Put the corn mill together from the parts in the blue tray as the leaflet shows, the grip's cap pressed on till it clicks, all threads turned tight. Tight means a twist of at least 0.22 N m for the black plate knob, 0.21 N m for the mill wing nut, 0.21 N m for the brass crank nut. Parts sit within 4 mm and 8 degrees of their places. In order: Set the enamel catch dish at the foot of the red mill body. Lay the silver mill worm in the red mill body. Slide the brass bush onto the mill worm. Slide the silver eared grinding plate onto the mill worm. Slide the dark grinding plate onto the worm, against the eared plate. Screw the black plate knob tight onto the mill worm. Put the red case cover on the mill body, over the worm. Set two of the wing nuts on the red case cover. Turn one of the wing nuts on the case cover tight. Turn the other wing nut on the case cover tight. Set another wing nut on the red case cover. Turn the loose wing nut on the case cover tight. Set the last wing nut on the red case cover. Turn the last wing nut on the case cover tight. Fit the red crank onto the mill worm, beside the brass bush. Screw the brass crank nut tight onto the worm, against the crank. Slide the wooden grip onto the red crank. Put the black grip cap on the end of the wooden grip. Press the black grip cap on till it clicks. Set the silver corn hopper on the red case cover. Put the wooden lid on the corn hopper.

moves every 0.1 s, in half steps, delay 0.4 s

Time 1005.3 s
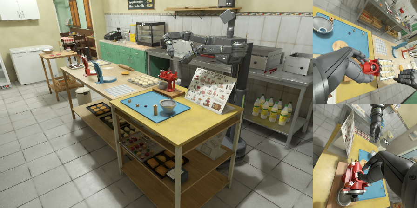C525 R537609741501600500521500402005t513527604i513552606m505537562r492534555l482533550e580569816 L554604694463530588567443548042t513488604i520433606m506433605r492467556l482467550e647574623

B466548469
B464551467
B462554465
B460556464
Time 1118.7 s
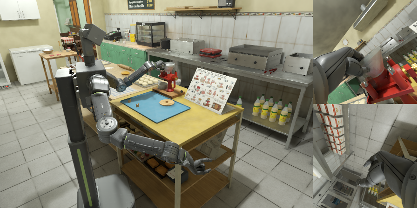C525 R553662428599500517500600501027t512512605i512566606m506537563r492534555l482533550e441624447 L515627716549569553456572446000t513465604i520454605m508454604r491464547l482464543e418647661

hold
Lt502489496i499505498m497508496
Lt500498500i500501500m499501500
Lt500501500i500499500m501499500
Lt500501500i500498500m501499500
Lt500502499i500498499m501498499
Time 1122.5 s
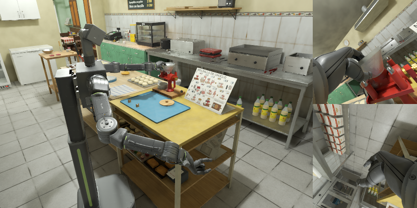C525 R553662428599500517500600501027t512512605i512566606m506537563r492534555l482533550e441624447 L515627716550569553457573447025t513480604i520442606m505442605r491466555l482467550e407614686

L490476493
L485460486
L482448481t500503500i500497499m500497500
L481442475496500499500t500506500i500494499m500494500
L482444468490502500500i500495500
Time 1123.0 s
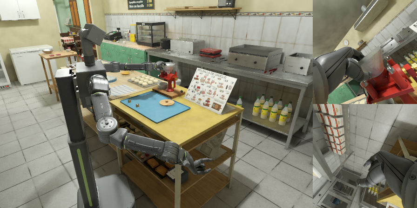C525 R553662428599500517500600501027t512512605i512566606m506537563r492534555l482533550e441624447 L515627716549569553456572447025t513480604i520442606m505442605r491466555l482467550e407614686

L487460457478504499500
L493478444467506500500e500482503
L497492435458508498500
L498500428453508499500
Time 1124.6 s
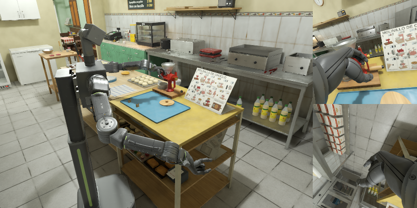C525 R553662428599500517500600501027t512512605i512566606m506537563r492534555l482533550e441624447 L513637678554584492449525418037t513485604i520436605m505436605r491466555l482467550e404616686

L497580468478504499500
L496556479486502499500
L496530489
L498512496
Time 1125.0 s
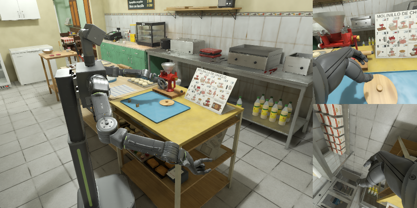C525 R553663428599500517500600501027t512512605i512566606m506537563r492534555l482533550e441624447 L513659669554580474446509416037t513485604i520436605m505436605r491466555l482467550e404625684

hold
hold
hold
L500506500
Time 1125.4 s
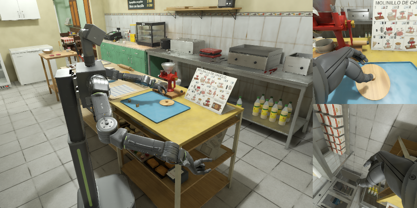C525 R553662428599500517500600501027t512512605i512566606m506537563r492534555l482533550e441624447 L513670664554576465445500417037t513485604i520436605m505436605r491466555l482467550e404630681

L502516497
L506532495499500502500
L510546493
L515552491
L513550493
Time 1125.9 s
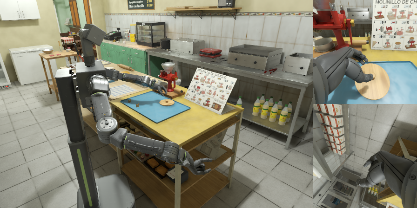C525 R553662428599500517500600501027t512512605i512566606m506537563r492534555l482533550e441624447 L513671664554576465445500417037t513485604i520436605m505436605r491466555l482467550e404630681

L510542493
L506530495
L504522495e512506491
L502516497
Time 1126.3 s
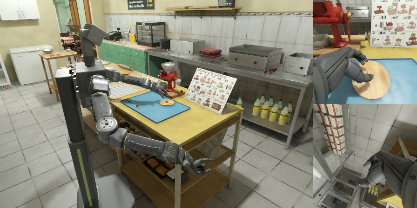C525 R553663428599500517500600501027t512512605i512566606m506537563r492534555l482533550e441624447 L515677663553577464445500417037t513485604i520436605m505436605r491466555l482467550e406634679

L501510498
hold
hold
Lt500497500i500503500m500502500
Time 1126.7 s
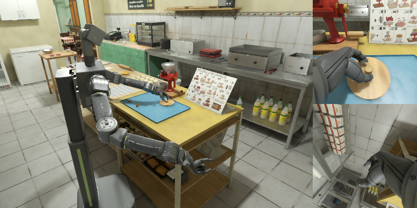C525 R553662428599500517500600501027t512512605i512566606m506537563r492534555l482533550e441624447 L517684661553577464445500417037t513485604i520436605m505436605r491466555l482467550e408637676

Lt500495500i500505500m500505500
Li500505500
Lt500496500i500505500m500505500
Lt500497500i500505500m500505500
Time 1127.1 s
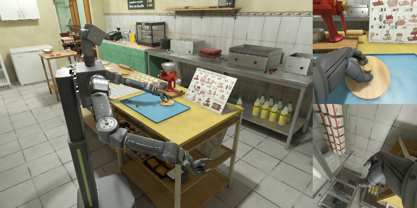C525 R553663428599500517500600501027t512512605i512566606m506537563r492534555l482533550e441624447 L517685661553577464445500417037t513485604i520436605m505436605r491466555l482467550e409637676

Lt500497500i500505500m500505500
Lt500497500i500506500m500505500
Lt500496500i500506500m500505500
L497500500t500501500i499501500m500503500
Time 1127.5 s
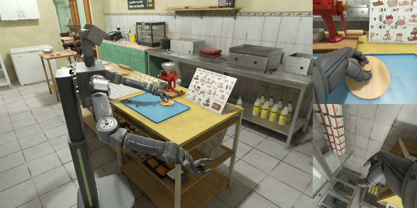C525 R553663428599500517500600501027t512512605i512566606m506537563r492534555l482533550e441624447 L517685661553577464445500417025t513480604i520443605m505442605r491466555l482467550e409637676

Lt501490498i499505498m500503498r500500499l501500499
Lt502480493i498509496m499507496r500500497l501500498
Lt503472490i498513495m499511495
Lt503474490l501500498
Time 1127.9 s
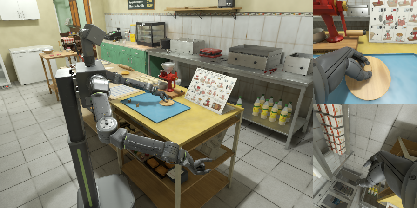C525 R553662428599500517500600501027t512512605i512566606m506537563r492534555l482533550e441624447 L517685661553577464445500417019t513479605i521447606m506447606r491466555l482467550e409637676

Li498514495m500512495r500500498l501500498
Lt503475490r500500498
Li497514495r500500498l500500498
L499498502
L499492502r500500498l500500498
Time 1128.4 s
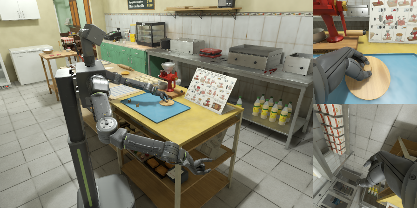C525 R553662428599500517500600501027t512512605i512566606m506537563r492534555l482533550e441624447 L517685661553577464445500417016t513476604i521448605m505447605r492466553l483467548e409637676

L497484500
L497470500
L497460500r500499498l500499499
L497446500
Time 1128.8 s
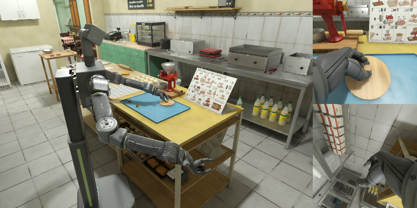C525 R553662428599500517500600501027t512512605i512566606m506537563r492534555l482533550e441624447 L517685661553577464445500417016t513476604i521448605m506447605r492467551l482467545e409637676

L497440500
L497446500
L498458503
hold
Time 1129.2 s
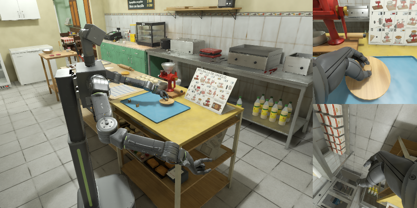C525 R553662428599500517500600501027t512512605i512566606m506537563r492534555l482533550e441624447 L517680661553577464445500417016t513476604i521448605m506447605r492466549l482467544e409635677

hold
L497494500
hold
hold
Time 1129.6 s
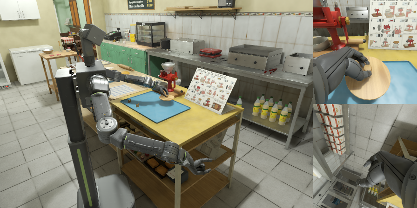C525 R553663428599500517500600501027t512512605i512566606m506537563r492534555l482533550e441624447 L517672661553577464445500417016t513476604i521448605m506447605r492466548l482466544e408632679

hold
hold
L498490506
L499476512
L500454520500496500500
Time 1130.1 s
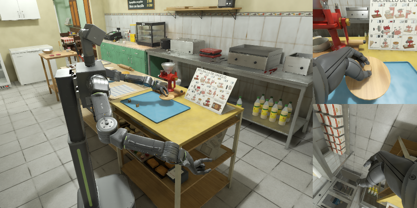C525 R553662428599500517500600501027t512512605i512566606m506537563r492534555l482533550e441624447 L517671661553577464445500417016t513476604i521448605m506447605r492466548l482466544e408632679

L500432530500492500500e503466515
L499408540500490500500e504456518
L502390547500488500500t504475490m499516493r500499499l500499499e505448519
L504380551500488500500
L503376552500488500500
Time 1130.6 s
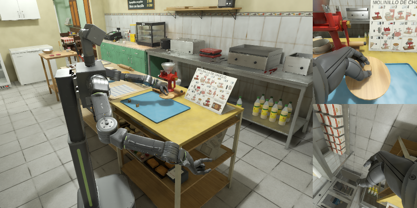C525 R553663428599500517500600501027t512512605i512566606m506537563r492534555l482533550e441624447 L518668663553577464445500416016t513476604i521448605m506447605r492466548l482466544e408630680

L503374552500488500500
L501374554500488500500
L503374552500486500500
L501374554500486500500e520446503
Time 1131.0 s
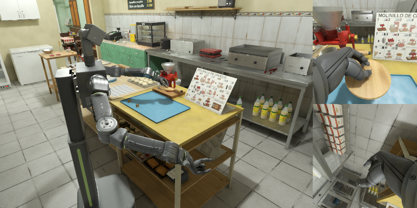C525 R553662428599500517500600501027t512512605i512566606m506537563r492534555l482533550e441624447 L518651670556577468451500413013t514474604i520451605m507447606r492465547l482466543e409622683

L503374552501486498500t501475490i498511496m497516492r499499500e526444500
L502376557501486498500e531444496
L504384566501484498500e535448491
L505398579500480500500e531450489
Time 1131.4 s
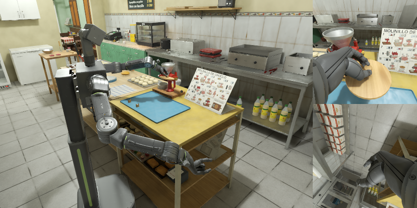C525 R553662428599500517500600501027t512512605i512566606m506537563r492534555l482533550e441624447 L519631679557577472457499410013t515475604i520451605m507447606r492465547l482465543e411615684

L505430598500476500500
L509464613500472500500
L510502621501470498500
L509528623501468498500
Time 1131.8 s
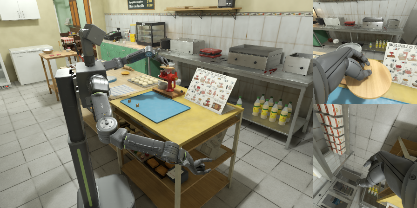C525 R553662428599500517500600501027t512512605i512566606m506537563r492534555l482533550e441624447 L521608690560577478466500406012t514474604i521451605m505447606r491464547l482465543e416603684

L506540613503470500500
L505542598503474500500t501477491
L502534572503480500500
L501524548
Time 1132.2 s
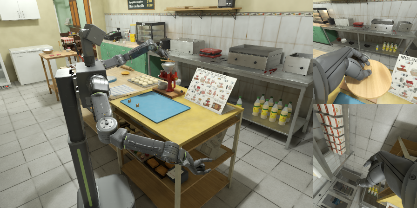C525 R553662428599500517500600501027t512512605i512566606m506537563r492534555l482533550e441624447 L523602706562577485478499402012t514474604i521451605m505447606r491464547l482465543e420600682

L499512527503492500500
L497506513
hold
hold
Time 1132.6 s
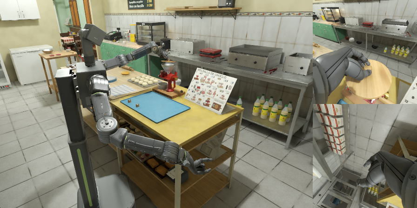C525 R553662428599500517500600501027t512512605i512566606m506537563r492534555l482533550e441624447 L524609724564577496494500400012t514474604i521451605m505447606r491464547l482465543e427599678

hold
hold
hold
Lt500476491
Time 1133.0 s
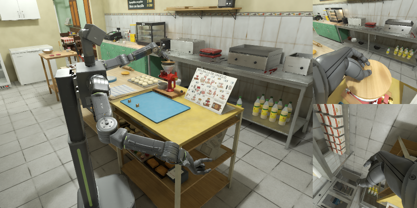C525 R553662428599500517500600501027t512512605i512566606m506537563r492534555l482533550e441624447 L524610727564577498496500400012t514474604i521451605m505447606r491464547l482465543e427599677

L497498498
hold
hold
hold
hold
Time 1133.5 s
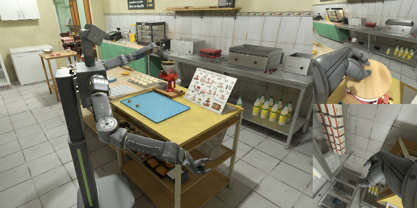C525 R553662428599500517500600501027t512512605i512566606m506537563r492534555l482533550e441624447 L525610727564577498496501400013t513474604i521451605m505447606r491464547l482465543e427599677

L496500499501500498500
L496502499505500496500
L494504498508500496500
L494504498511500496500
L494506498511500496500t501476490i497510496m499517491
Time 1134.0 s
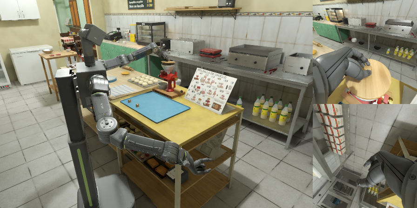C525 R553662428599500517500600501027t512512605i512566606m506537563r492534555l482533550e441624447 L525610726564577498496501400013t513474604i521451605m505447606r491464547l482465543e427599677

L495508496511500496500
L497512500
L498512503505500496500
L498512506
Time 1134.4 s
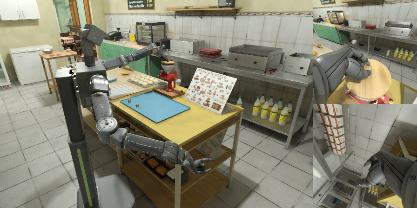C525 R553662428599500517500600501027t512512605i512566606m506537563r492534555l482533550e441624447 L524611726565576501496505400013t513474604i521451605m505447606r491464547l482465543e426601678

L496512505504500498500
L497510500507500498500
L497510498510500497500e489506504
L495508496510500497500
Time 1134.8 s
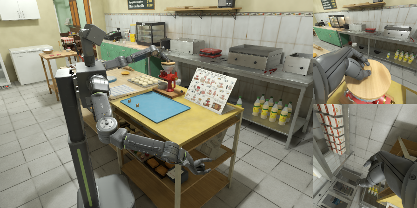C525 R553662428599500517500600501027t512512605i512566606m506537563r492534555l482533550e441624447 L524613726566575505497510401012t512474604i520451605m504447606r491464547l482465543e424604679

L497508498507500498500
L497508500504500498500
L499500504497500500500
hold
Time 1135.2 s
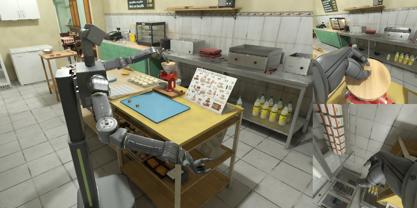C525 R553662428599500517500600501027t512512605i512566606m506537563r492534555l482533550e441624447 L524614726567573508497514401012t511474604i520451605m504447606r491464547l482465543e423605680

hold
hold
hold
hold
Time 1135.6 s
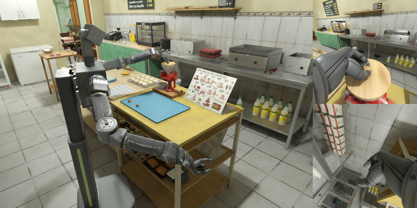C525 R553662428599500517500600501027t512512605i512566606m506537563r492534555l482533550e441624447 L524614726568572510497517402012t512474604i520451605m504447605r491464547l482465543e421605681

L499502502t502486495i499505498m500510495
Lt500499500i500501500m500501500
Lt500501500i500499500m500499500
Lt500501500i500498500m500498500
Lt500501500i500497500m500498500
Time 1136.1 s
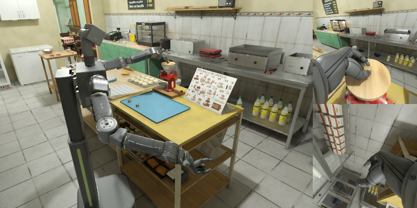C525 R553662428599500517500600501027t512512605i512566606m506537563r492534555l482533550e441624447 L524614726568573509497515401013t512475604i520451605m504447605r491464547l482465543e422605680

Lt500502500i500496500m500498500
L498500503t500507500i501488501m500492500r500501502l500501502
Lt501509500i501483500m501491499r500501503l500501504
Lt501506500i499486500m501494500r501503504
Li499495500r500501505
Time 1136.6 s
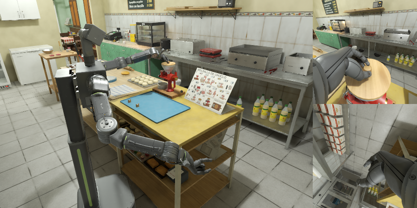C525 R553663428599500517500600501027t512512605i512566606m506537563r492534555l482533550e441624447 L525614726568573509497515401017t512477604i520450605m504445606r491464547l482465543e422605680

Li499501500l501501503
Lr500499503
Li500502500r500500502l501501502
Ll500500502
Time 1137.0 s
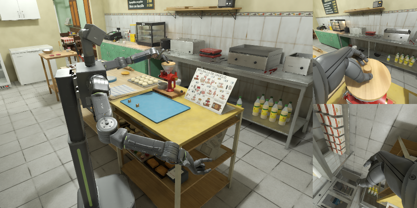C525 R553662428599500517500600501027t512512605i512566606m506537563r492534555l482533550e441624447 L525615726568573509497515401036t512485604i521435605m505437605r491466550l481466546e422605680

Lr500500501
hold
hold
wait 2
L496500502
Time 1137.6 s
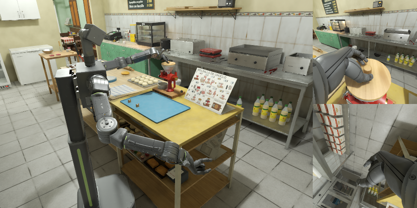C525 R553662428599500517500600501027t512512605i512566606m506537563r492534555l482533550e441624447 L525614726568573509497515401036t512485604i520437605m505437606r492466556l482467550e422605680

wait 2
L492490501
L487478500t500503500i500497500m500497499
L480462497502502501500t500507500i500493500m500493499
L473454492505502504500
L465456483512506507500
L458468475523508510500
L453476466530512513500
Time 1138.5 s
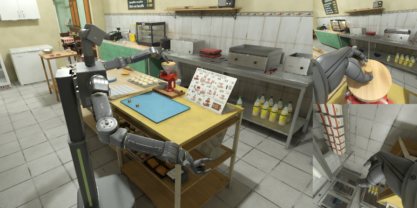C525 R553662428599500517500600501027t512512605i512566606m506537563r492534555l482533550e441624447 L524613727568573509497515401039t512486604i520435605m505435605r492466556l482467550e422604681

L449484461535514517500
L446490458538514519500
L446498456541514519500
L446510456541514519500
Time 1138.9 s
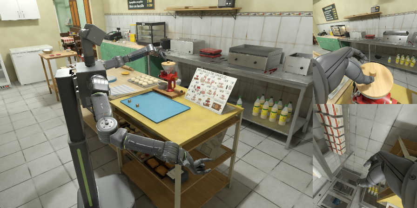C525 R553662428598500517500600501027t512512605i512566606m506537563r492534555l482533550e441624447 L518606724565575514493524403050t512492604i520430605m505430605r492466556l482467550e417603683

L446520456541516519500
L446534456539516518500
L445546457538516519500e440506512
L445558457538514519500e439506511
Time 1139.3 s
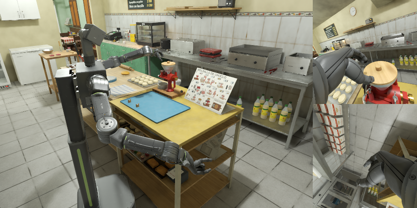C525 R553662428598500517500600501027t512512605i512566606m506537563r492534555l482533550e441624447 L508605716558576528481546413050t512492604i520430605m505430605r492466556l482467550e405604688

L445564457538514519500
L449562461535514517500
L456556466532512514500
L467544474524510511500
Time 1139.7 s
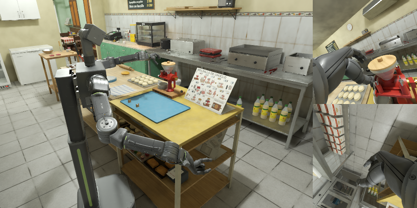C525 R553662428598500517500600501027t512512605i512566606m506537563r492534555l482533550e441624447 L501610710554575539470560426050t512492604i520430605m505430605r492466556l482467550e397605690

L478530483517506508500
L486518492
hold
hold
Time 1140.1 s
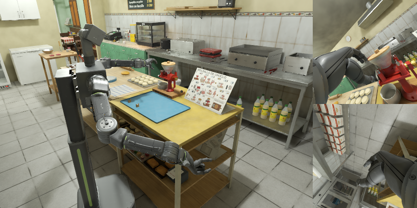C525 R553662428598500517500600501027t512512605i512566606m506537563r492534555l482533550e441624447 L493620704550570550459570442050t512492604i520430605m505430605r492466556l482467550e388606691

hold
hold
hold
hold
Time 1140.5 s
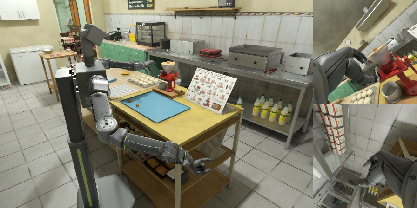C525 R553662428599500517500600501027t512512605i512566606m506537563r492534555l482533550e441624447 L491623702549569553456572446050t512492604i520430605m505430605r492466556l482467550e386607691

hold
hold
hold
hold
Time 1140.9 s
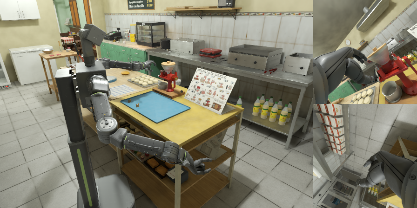C525 R553662428599500517500600501027t512512605i512566606m506537563r492534555l482533550e441624447 L491623702549569553456572446050t512492604i520430605m505430605r492466556l482467550e386607691

hold
hold
hold
hold
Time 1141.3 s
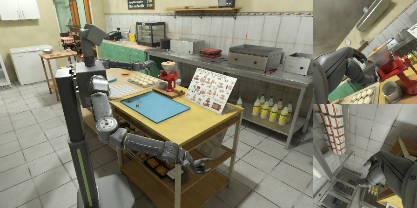C525 R553662428599500517500600501027t512512605i512566606m506537563r492534555l482533550e441624447 L491623702549569553456572446050t512492604i520430605m505430605r492466556l482467550e386607691

done
